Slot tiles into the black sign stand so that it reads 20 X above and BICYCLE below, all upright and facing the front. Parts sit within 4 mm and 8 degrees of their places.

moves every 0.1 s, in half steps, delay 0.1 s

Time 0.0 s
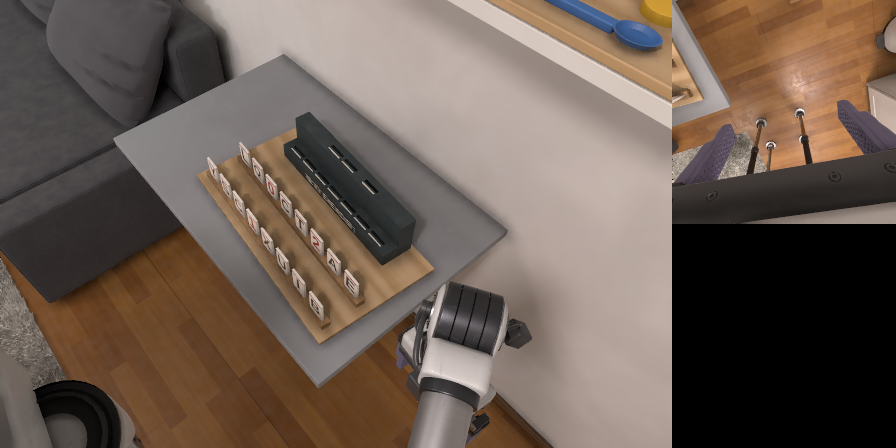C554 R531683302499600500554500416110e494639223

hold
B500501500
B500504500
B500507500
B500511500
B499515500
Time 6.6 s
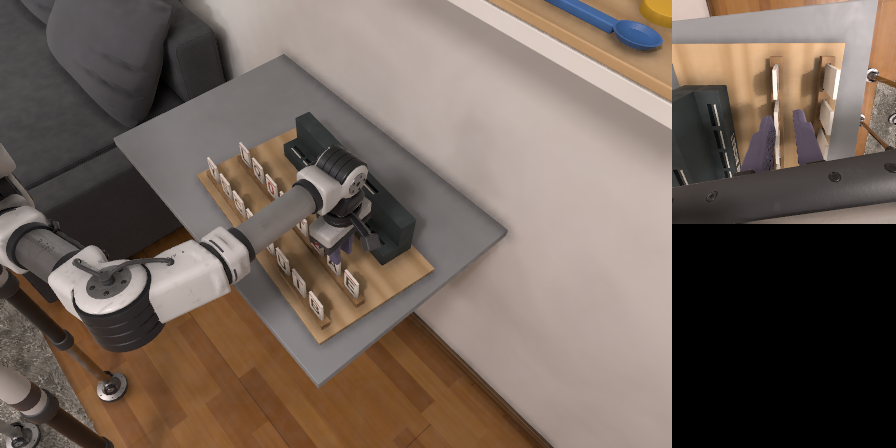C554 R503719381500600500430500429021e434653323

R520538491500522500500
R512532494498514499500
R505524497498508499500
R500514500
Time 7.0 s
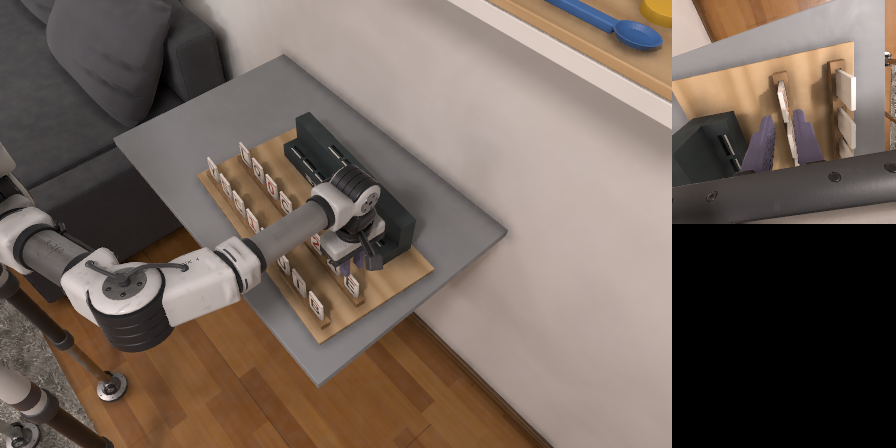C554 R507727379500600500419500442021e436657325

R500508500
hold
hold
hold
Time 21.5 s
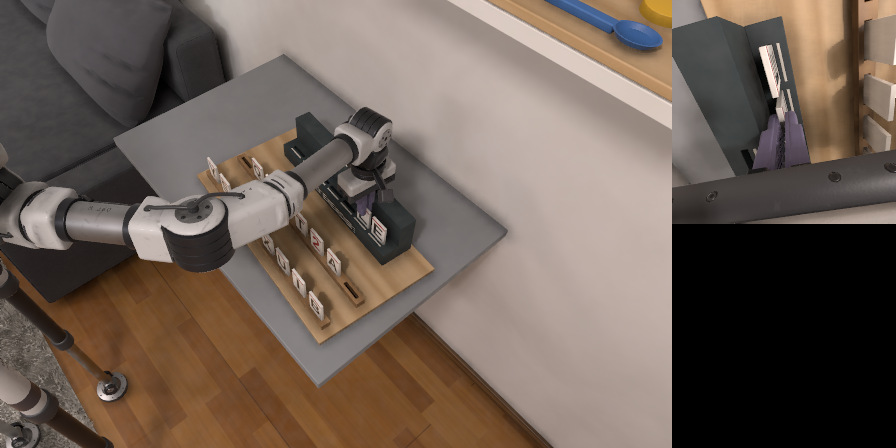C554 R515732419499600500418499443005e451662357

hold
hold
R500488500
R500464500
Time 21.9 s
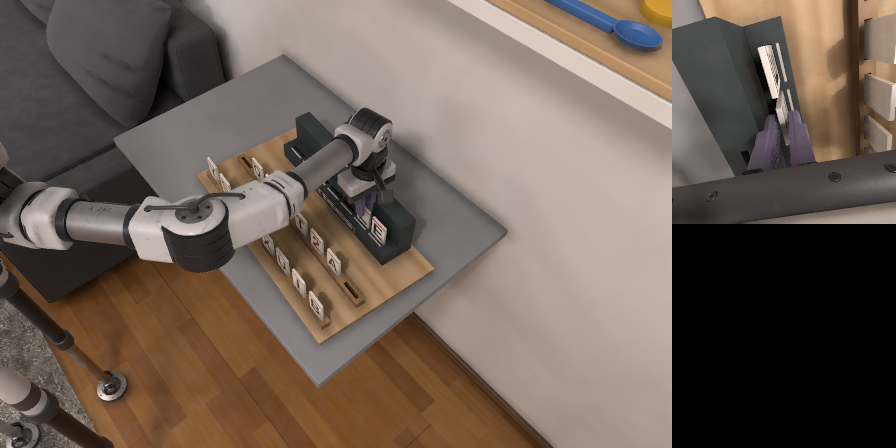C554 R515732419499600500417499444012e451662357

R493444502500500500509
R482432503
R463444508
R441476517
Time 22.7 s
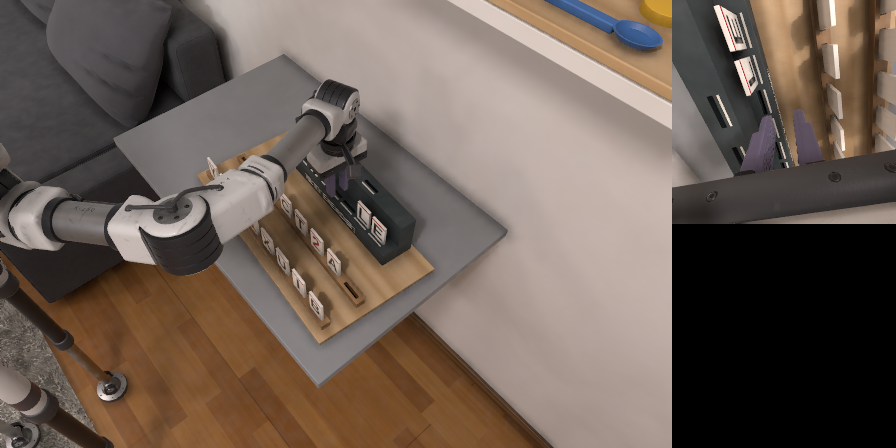C554 R499720423499600499417499444021e448653350

R423520520
R423520520
R428522519500498500500
R439524518
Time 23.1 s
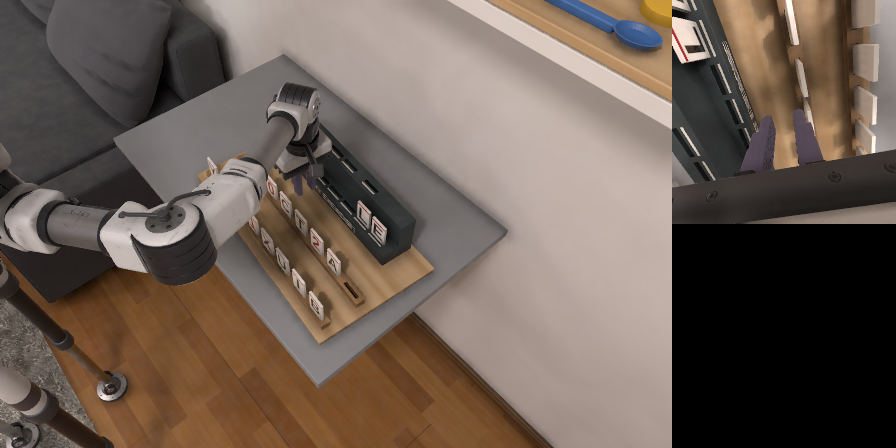C554 R482724427499600499417499444021e447653346

R458526510
R481526505
R496520502
R500510500
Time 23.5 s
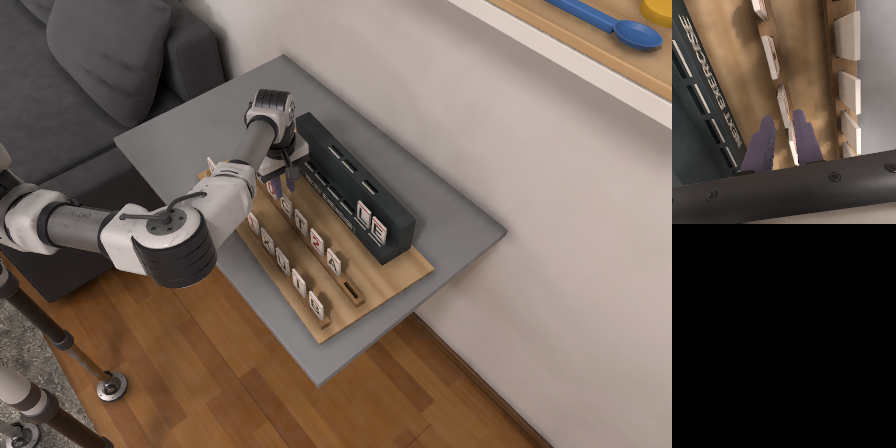C554 R472729430500600499418499443021e447654346

R500504500
hold
hold
hold
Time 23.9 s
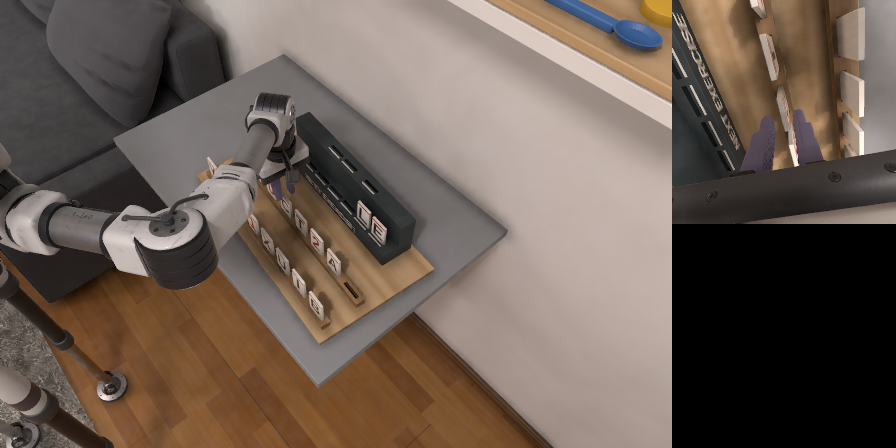C554 R472731430500600499418499443021e447655346

R500514500
R500530500
R502530501
R502522501
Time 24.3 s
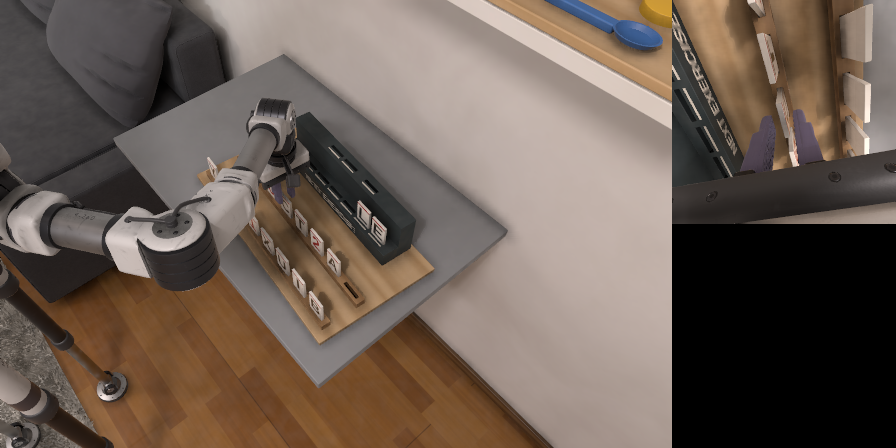C554 R472735430499600499418499443021e447656346

R500512500
hold
hold
R500500500500500500479
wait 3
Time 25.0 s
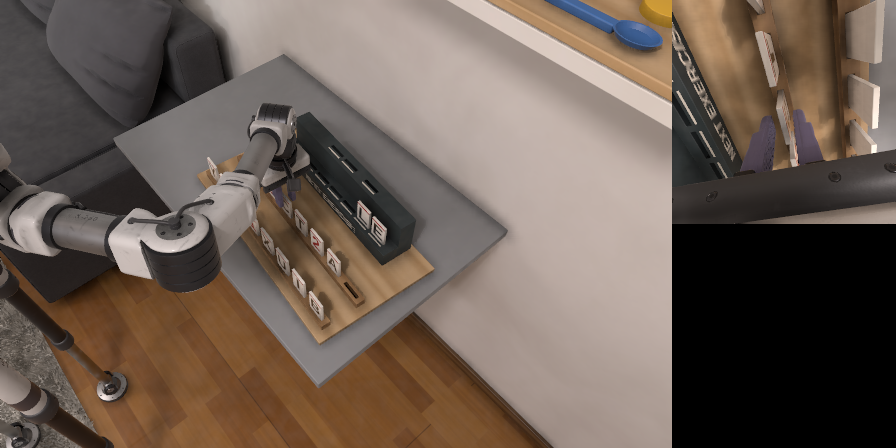C554 R472737430499600499418499443021e448658347

hold
hold
R500496500
R500480500
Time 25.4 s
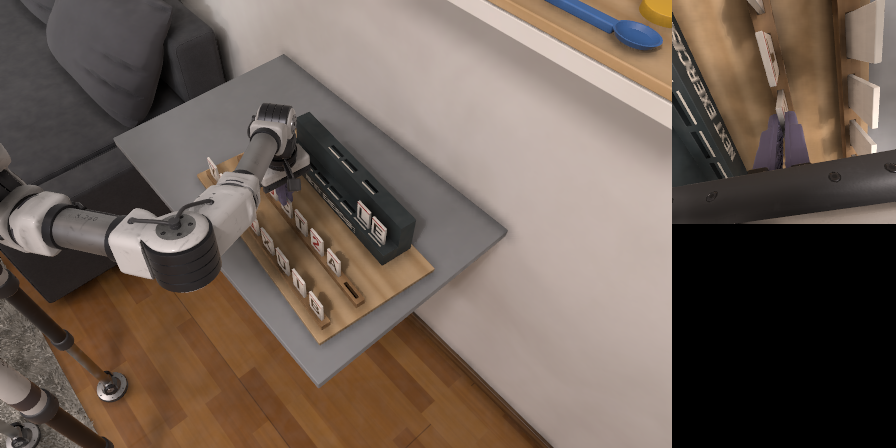C554 R472737430499600499418499443005e448658347

R501460498
R507440498
R518428499
R544444499
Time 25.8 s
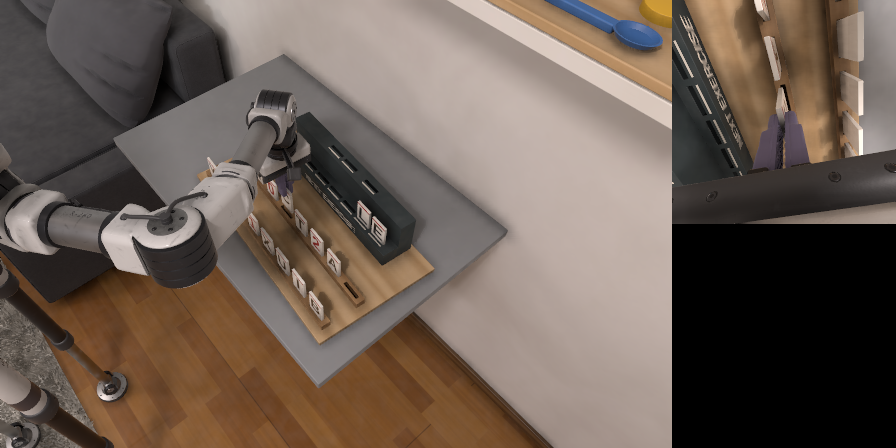C554 R474727430500600500418499443005e447654346

R567468500
R580490500
R584500498
R585504499
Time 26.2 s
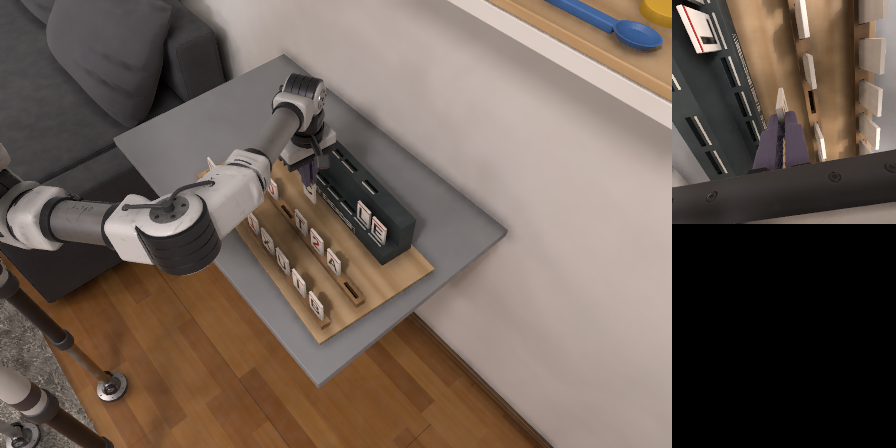C554 R488721430499600499418499443005e448652350

R584506498
R574512497
R558516498
R533520501
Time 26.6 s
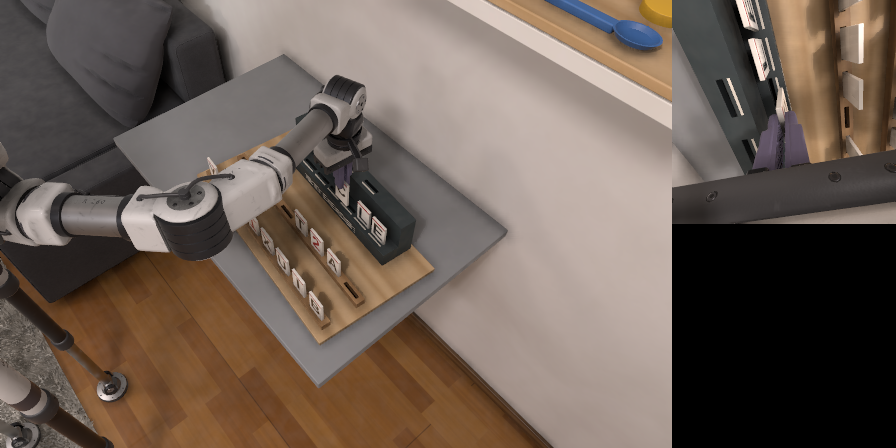C554 R505723429499600500418499443005e451656358

R512522502
R502514501
R500506500
hold
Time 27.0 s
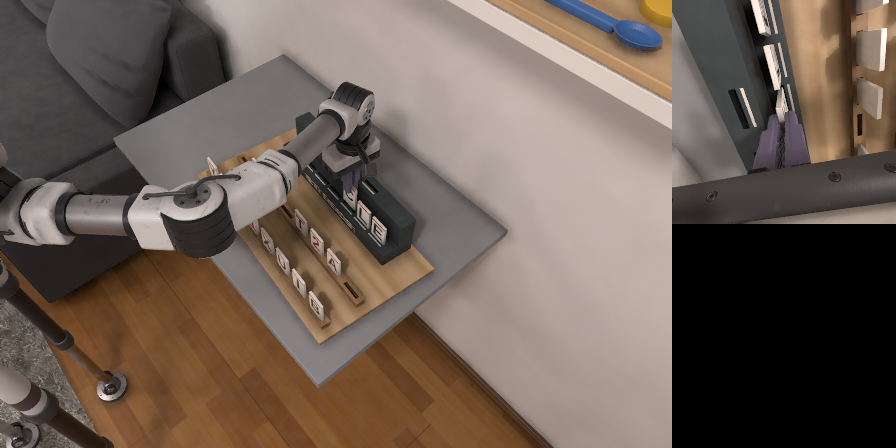C554 R508726429499600499418499443005e452658360

hold
hold
R500504500
R500510500
R500516500
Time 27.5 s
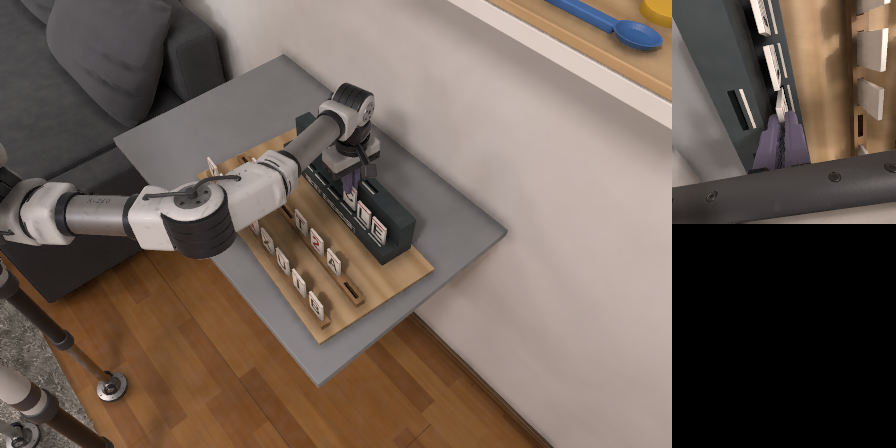C554 R508727429499600499418499443005e452659360

R500518500
R498520499
R498520499
R500512500
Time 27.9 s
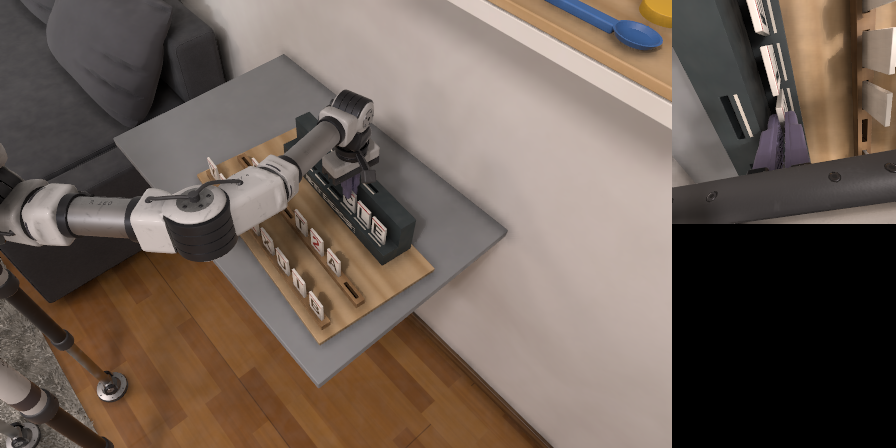C554 R508731429499600500418499443005e452661360

hold
hold
R500502500500500500510
R500502500500500500507
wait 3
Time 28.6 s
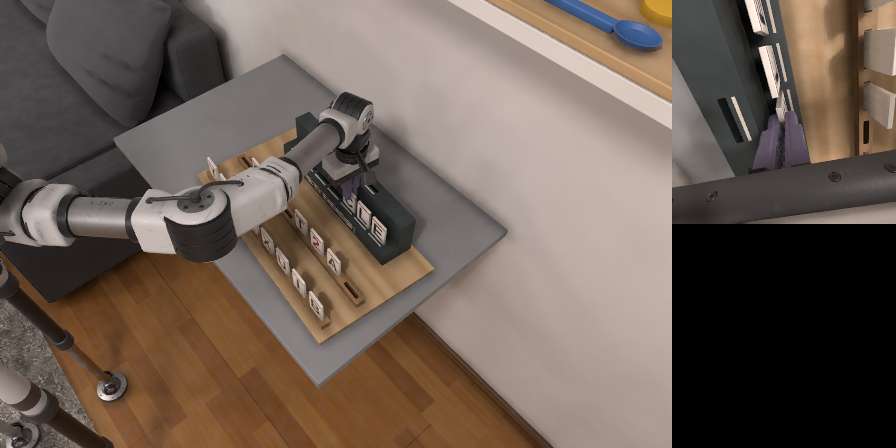C554 R508732429499600499418499443007e452661360

hold
R500486500
R500464500
R496440502500500500509
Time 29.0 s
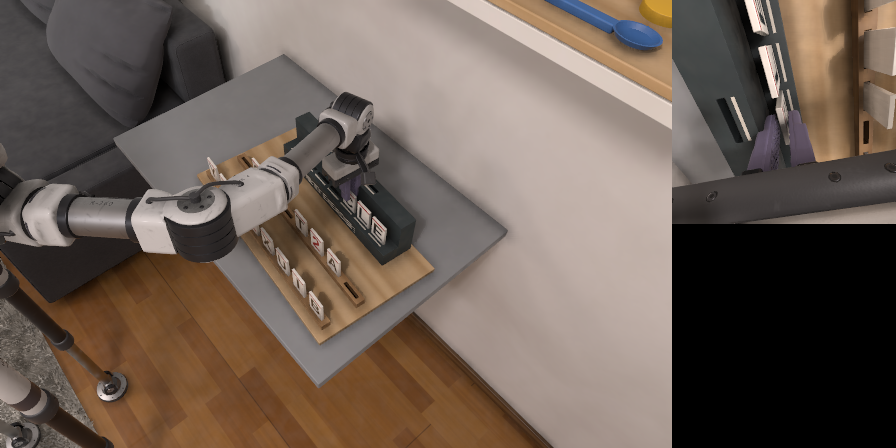C554 R508731429499600499418499443012e452661360

R489422504
R468428511
R438454520
R416484528
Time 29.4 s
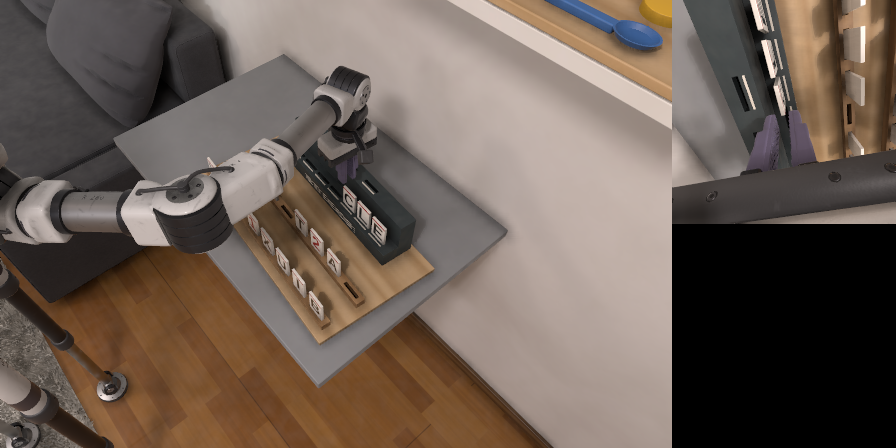C554 R505716430500600500418499443020e450653359

R408506532
R404516533
R404518533
R405518532
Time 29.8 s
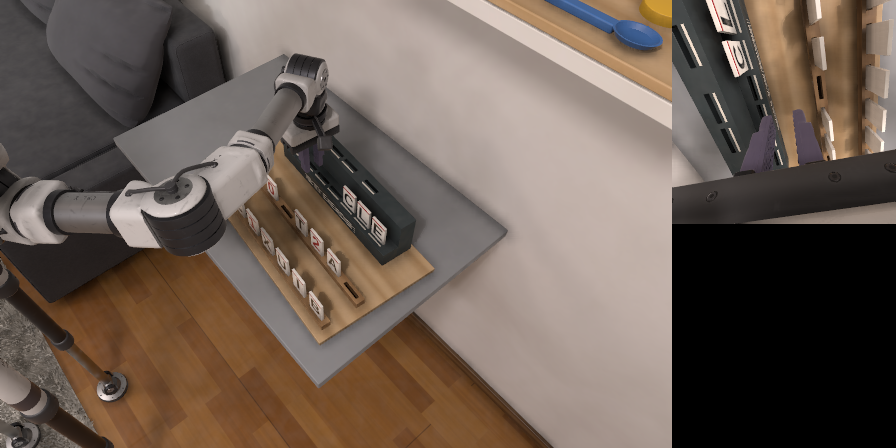C554 R485716437500600499418499443021e449650356

R405518532
R404518533
R405518532
R405518532
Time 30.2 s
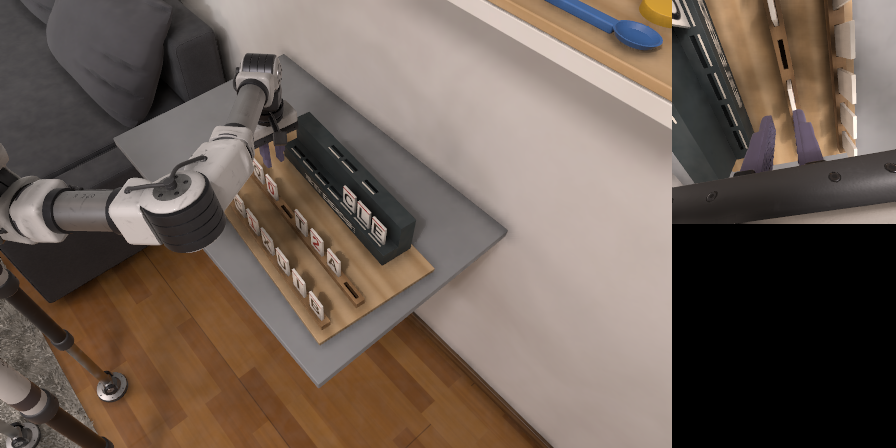C554 R464720444500600499418499443021e449648357

R404518533
R405518532
R408518532
R419518528
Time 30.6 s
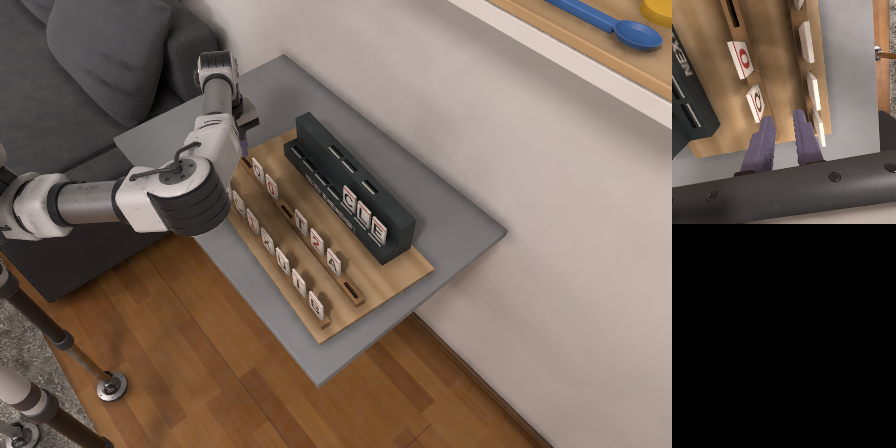C554 R443723451500600499418499443021e450648364

R434520522502500501500
R456522513
R482522506
R496518502
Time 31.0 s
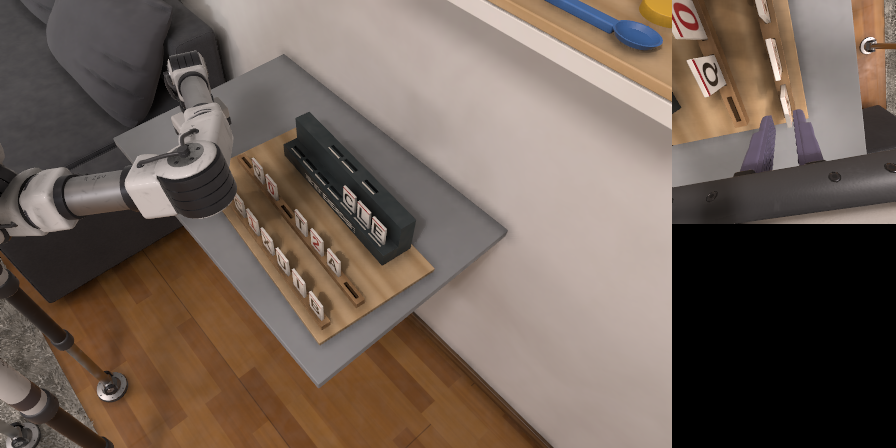C554 R429728456500600500418499443021e451649371

R500512500
hold
hold
hold
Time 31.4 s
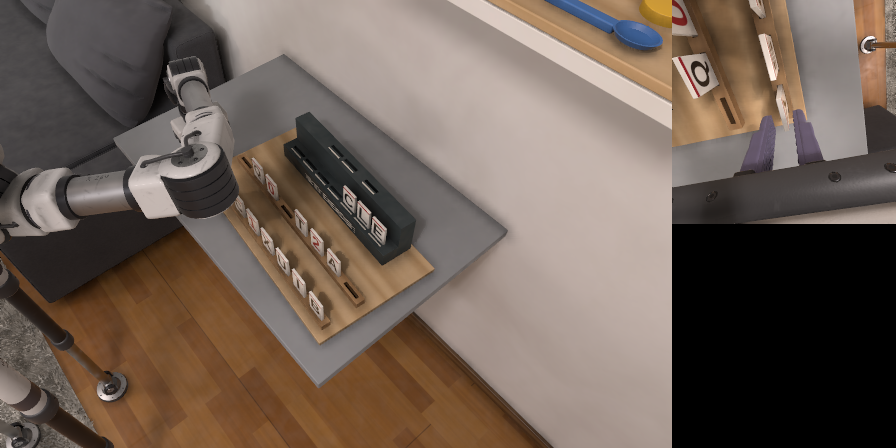C554 R429731456499600500418499443021e452650372

R503516500
R503530500
R502530501
R500522500
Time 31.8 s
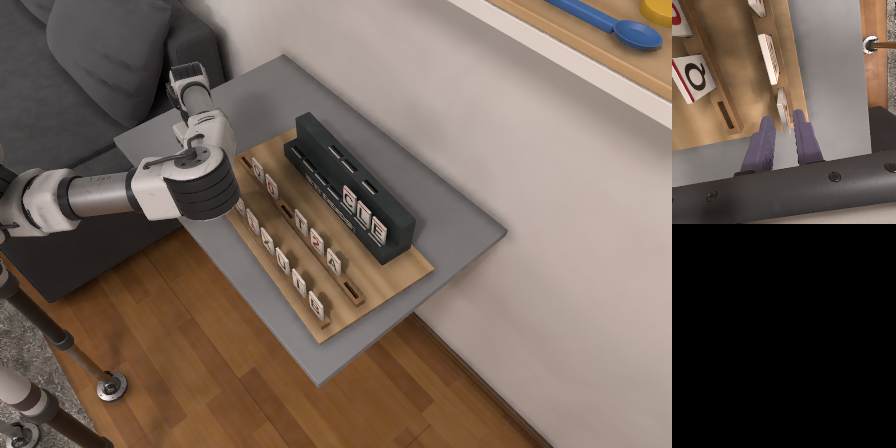C554 R429735456499600500418499443021e452652373

R500512500498500499500
hold
hold
R498500499500500500479
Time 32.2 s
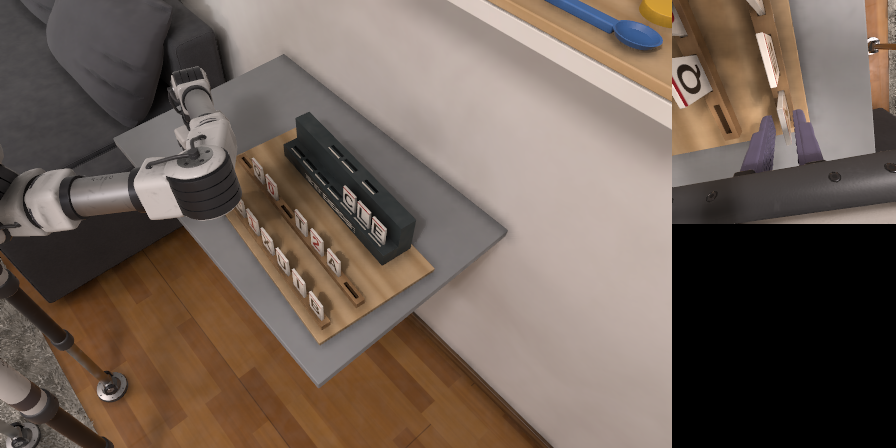C554 R429737456500600499418499443021e452653374

hold
R500500500
hold
hold
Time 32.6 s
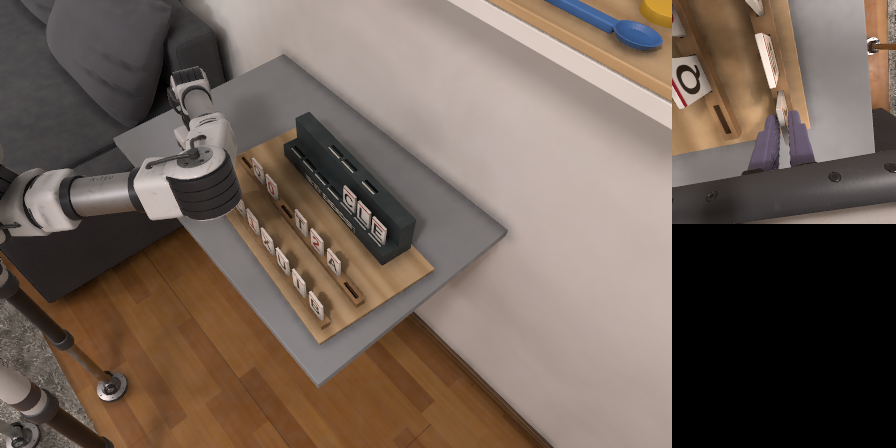C554 R429737456500600499418499443006e452653374

hold
R500496500
R500480500
R500460500
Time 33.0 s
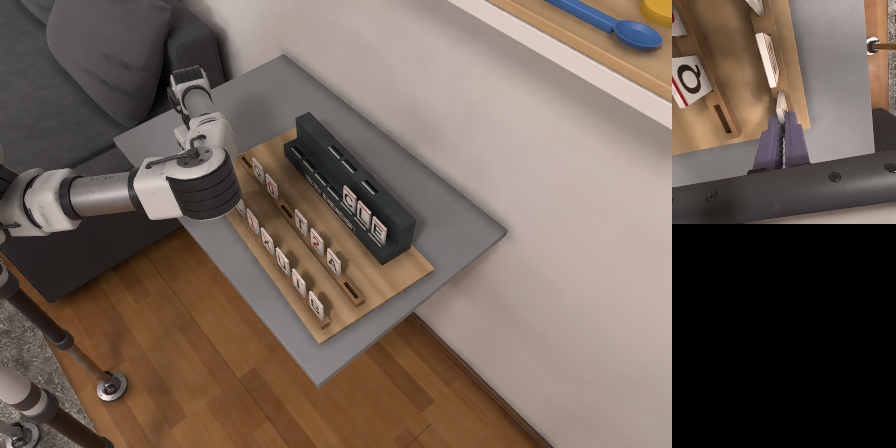C554 R429736456500600499418499443005e452653374

R506438499
R514424496
R530422491
R547428489
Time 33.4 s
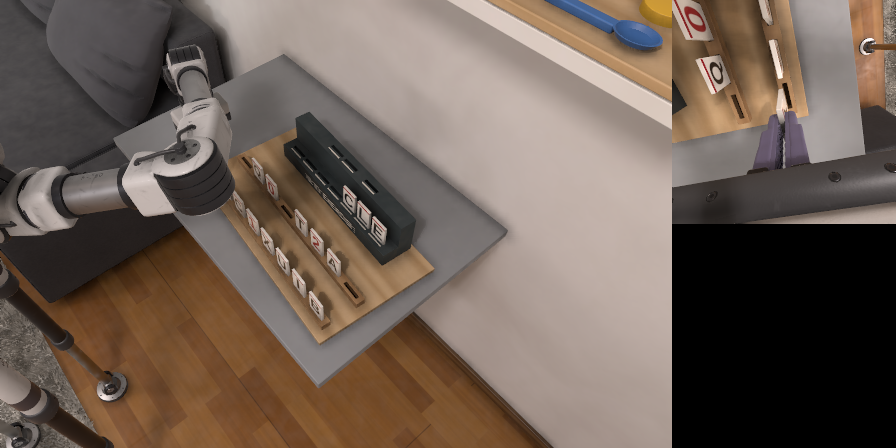C554 R431722456500600499418499443005e451647371

R568448485
R581470482
R587490480
R590502480
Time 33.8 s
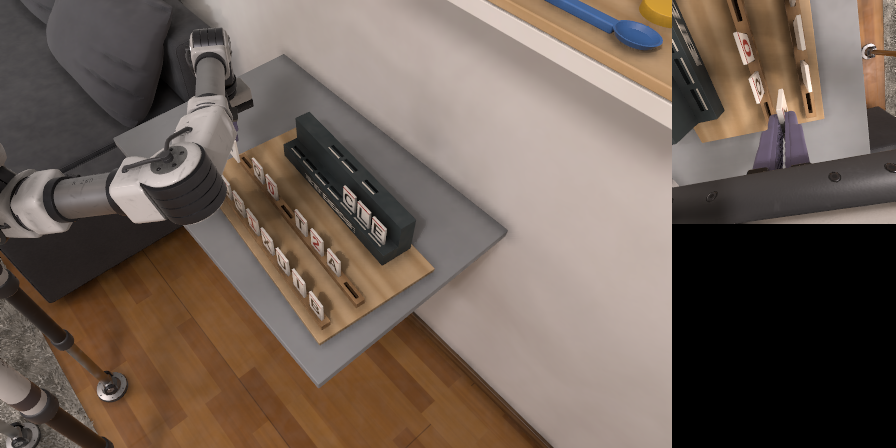C554 R446712452499600499418499443005e449643364

R590512480
R590518480
R590518480
R590518480
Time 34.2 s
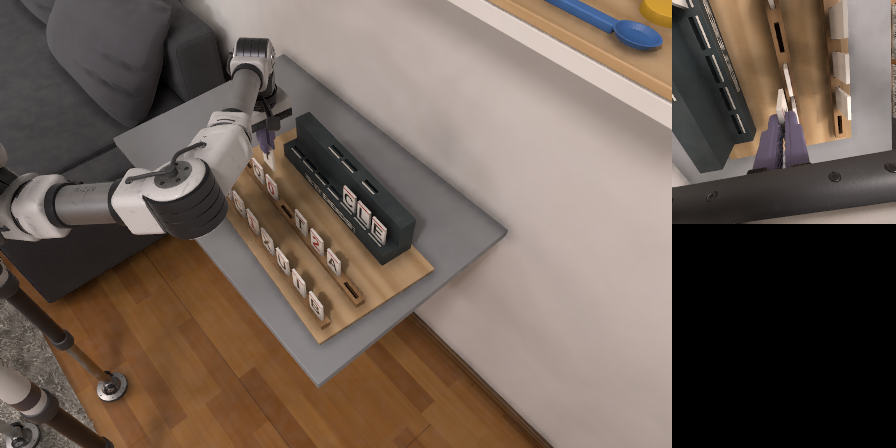C554 R466715448499600499418499443005e449647361

R589518479
R587518480
R587518480
R587520480
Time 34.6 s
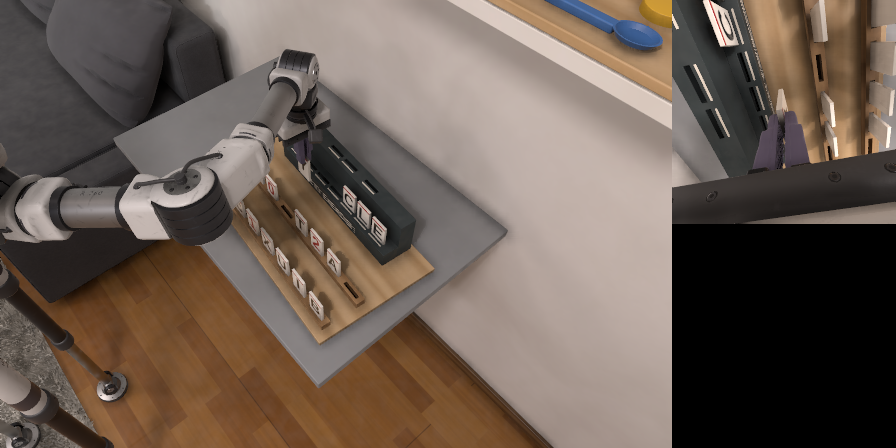C554 R485719443499600499418499443005e451651361

R575520483
R557522489
R531522494
R508522499
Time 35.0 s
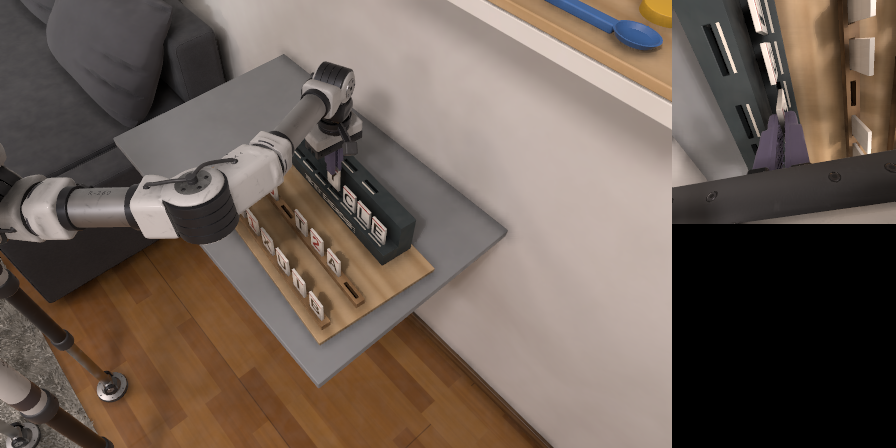C554 R500724440499600499418499443005e452656365

R500514500
R500506500
hold
hold
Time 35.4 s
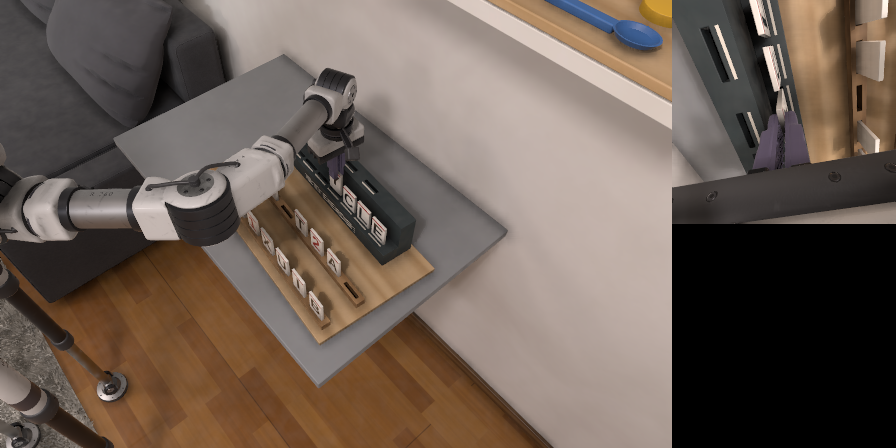C554 R501726440500600499418499443005e452658365

hold
R502504501502500501500
R502508501
R500514500
R500518500
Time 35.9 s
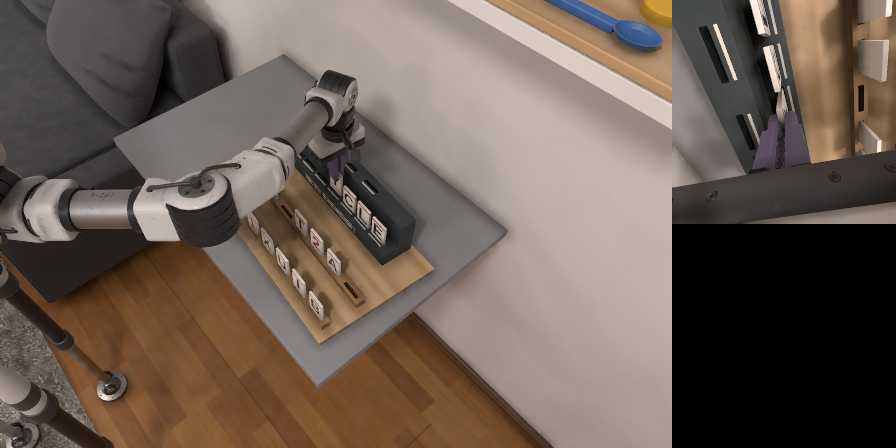C554 R501728440499600500418499443005e452659365

R500520500
R500524500
R500514500
hold
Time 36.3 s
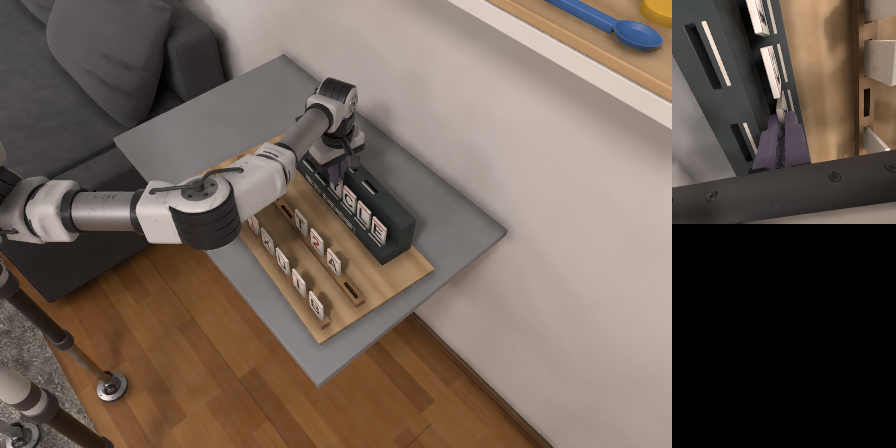C554 R501732440499600500418499443005e453661365

hold
R500502500500500500510
R500502500500500500507
hold
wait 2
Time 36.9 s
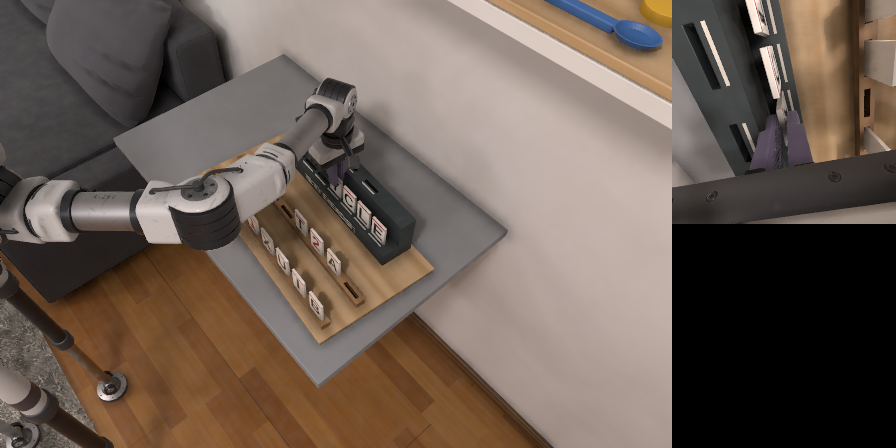C554 R501732440499600500418499443015e453661365

hold
R500486500
R500464500
R493442499500500500509
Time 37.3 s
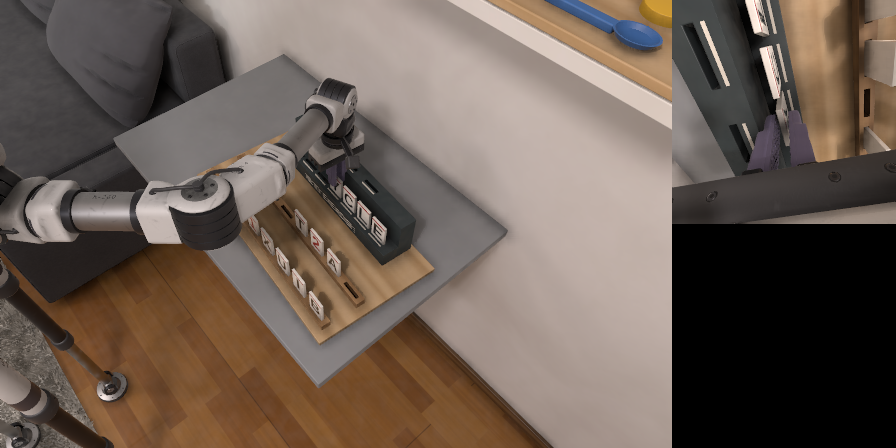C554 R501731440499600500418499443012e452660365

R480428497
R461434494
R438458488
R422484486
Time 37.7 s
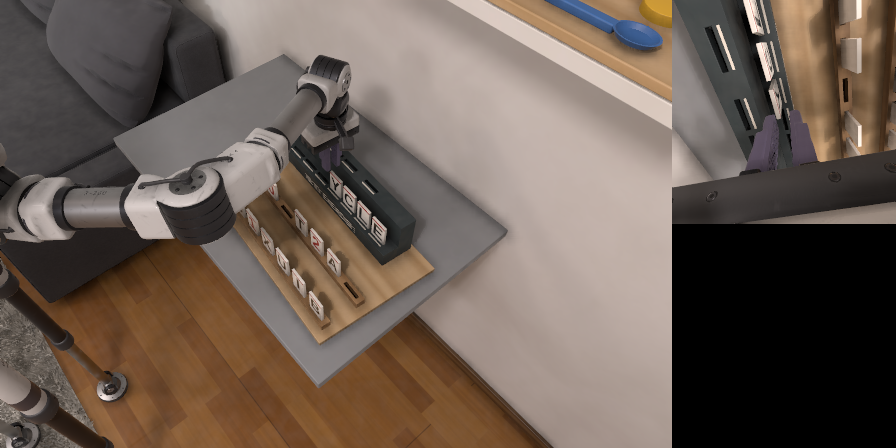C554 R496717439500600500418499443021e451653362

R417504485
R414516485
R414520485
R414522485
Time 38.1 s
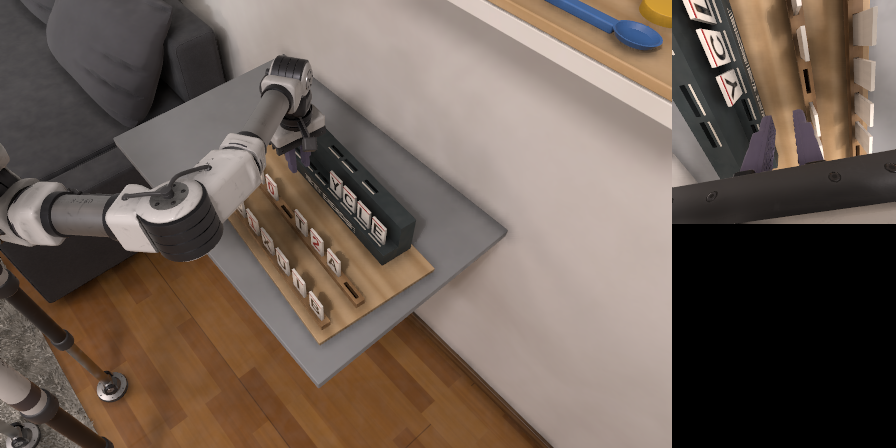C554 R478717436500600500418500443021e448649352

R414522485
R416522487
R416522487
R425528489
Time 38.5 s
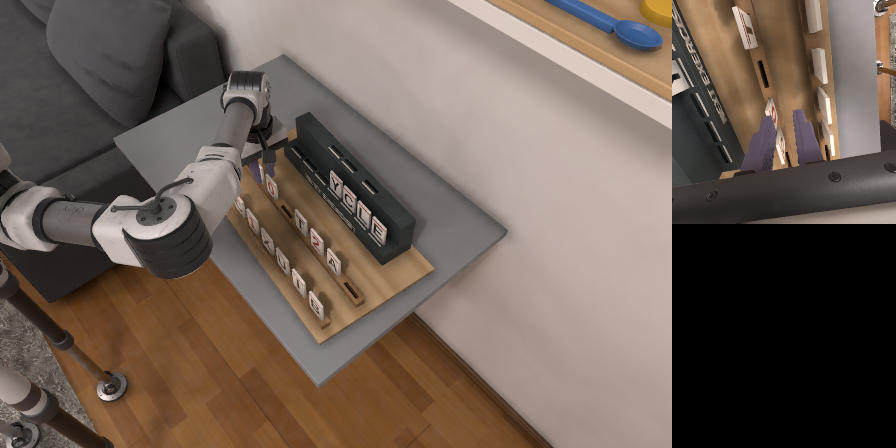C554 R460721433500600500418500443021e446648346

R441534491
R462534493
R484528498
R496520499
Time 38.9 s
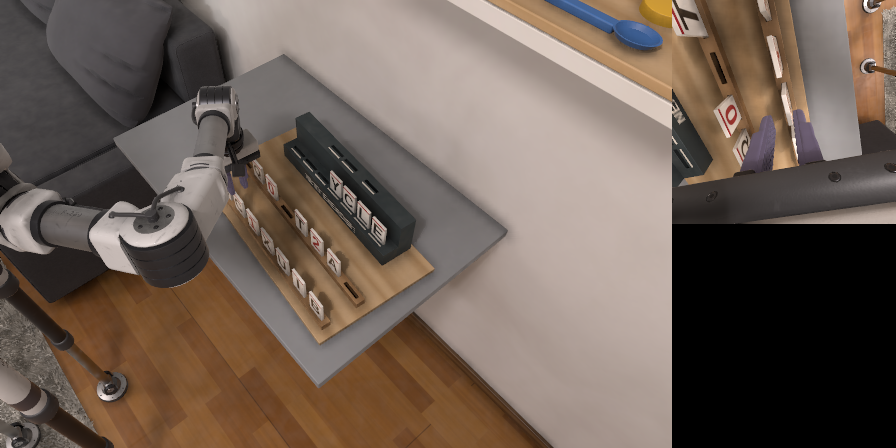C554 R447728431500600500418499443021e445650343

R500512500
hold
hold
hold
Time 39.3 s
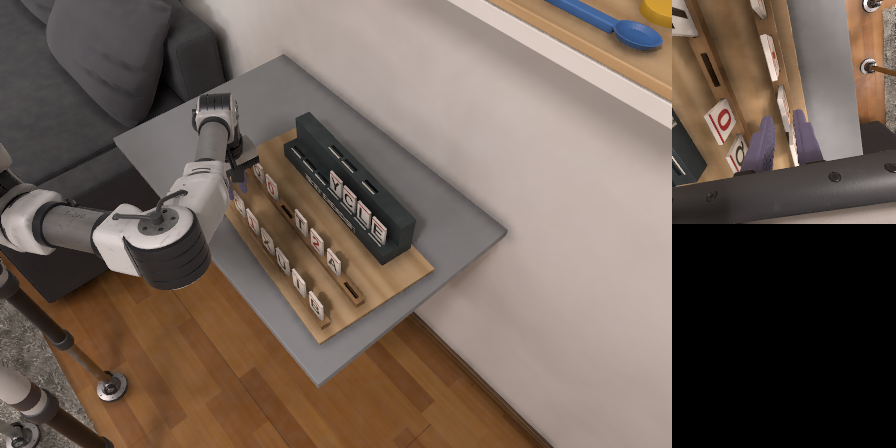C554 R446731431499600500418499443021e445651344

R500516500
R500530500
R499530502
R500522500
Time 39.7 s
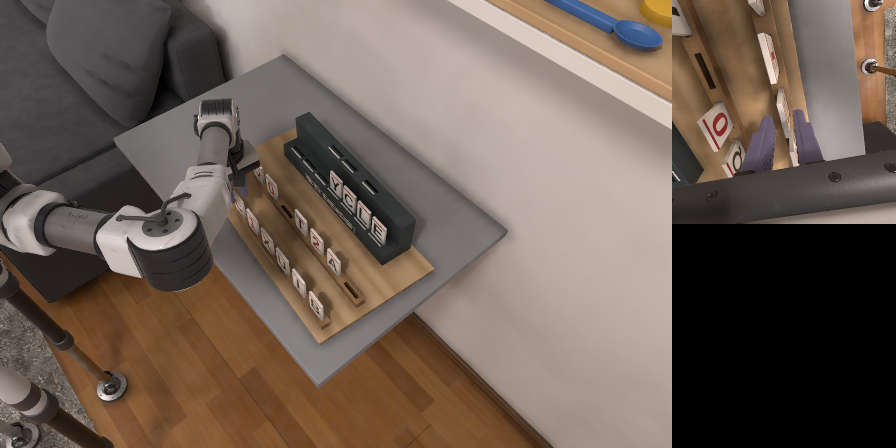C554 R446735431499600500418499443021e446653344

hold
hold
R500500500500500500479
hold
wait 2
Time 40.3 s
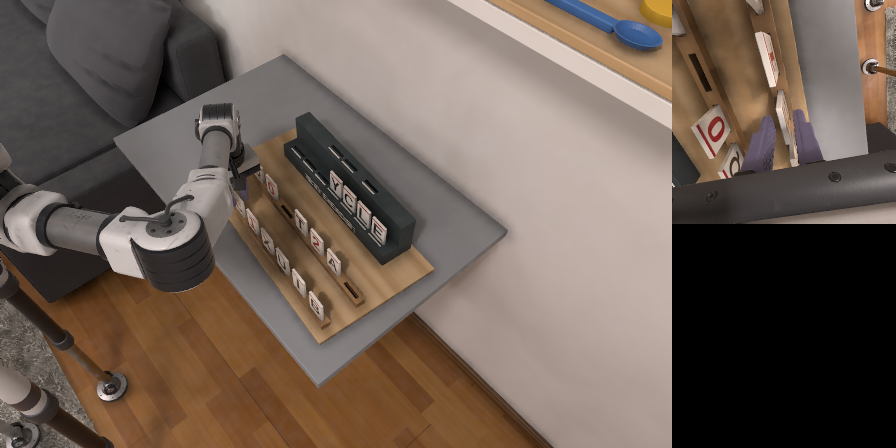C554 R446737431499600500418499443021e446654344

hold
hold
R500498500
R500482500
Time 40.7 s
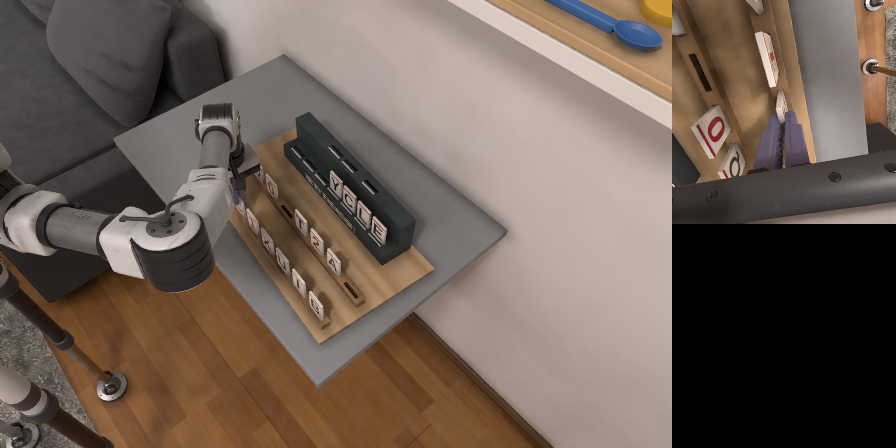C554 R446737431499600500418499443005e446654344

R502460501
R507438503
R518426507
R545428518
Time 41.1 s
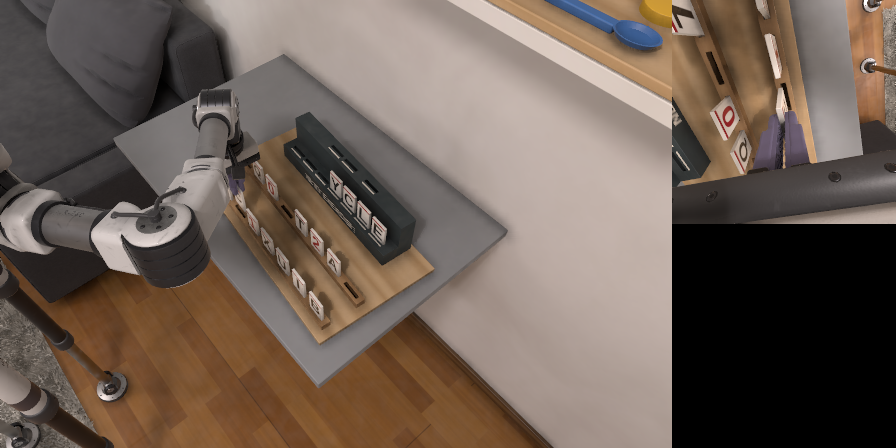C554 R447727432499600500418499443005e445650344

R569440529
R585464537
R596488541
R600504541
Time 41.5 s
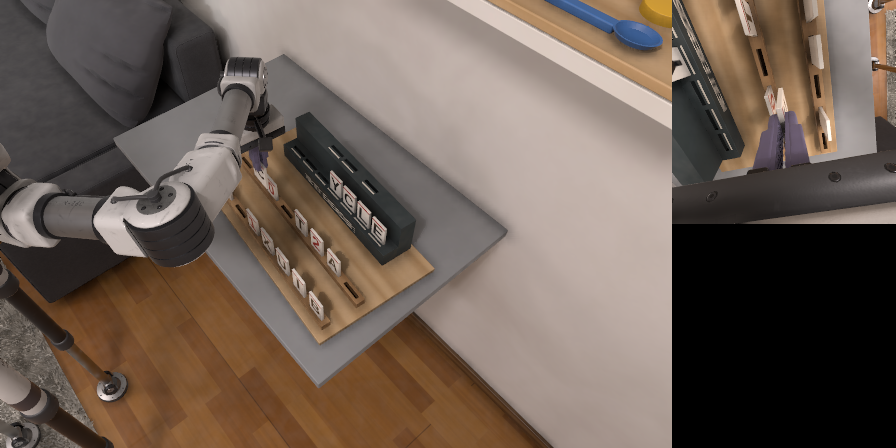C554 R463716438498600500418498443005e446646349

R599514543
R596520541
R588522537
R570528528
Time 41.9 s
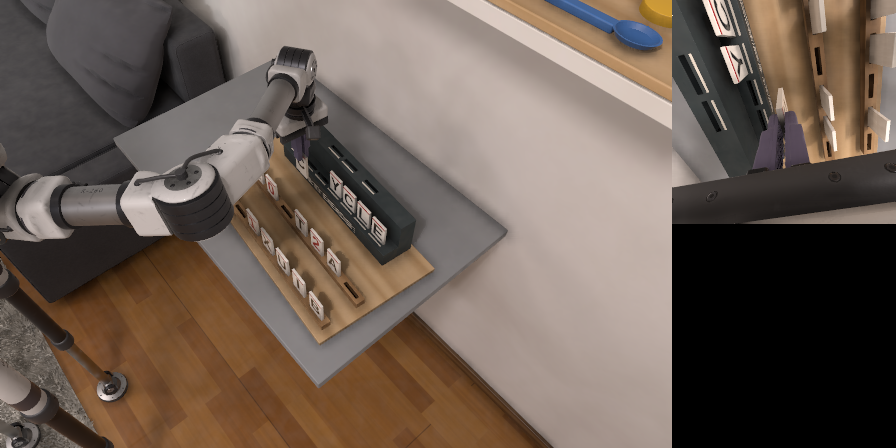C554 R484719447498600499418498443005e451651363

R552530521
R528530512
R509524505
R500516500
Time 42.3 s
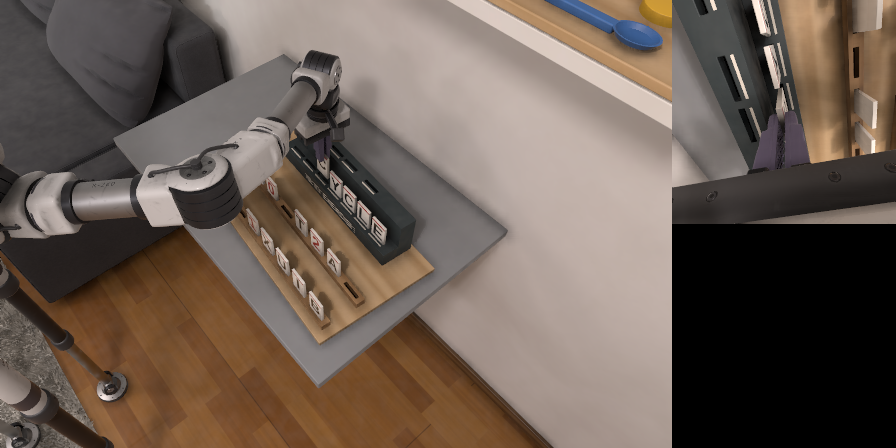C554 R493725451499600499418499443005e453656372

R498508499
hold
R500502500
hold
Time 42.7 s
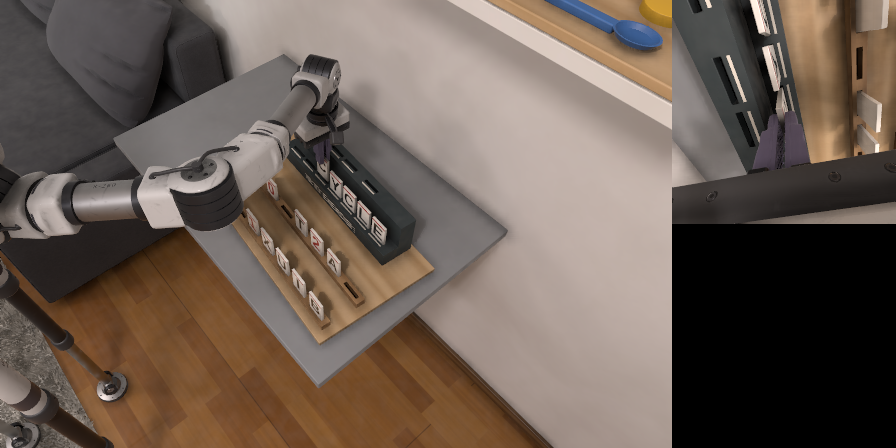C554 R493726451499600500418499443005e453657372

hold
R500502500
R500508500
R500514500
R500518500
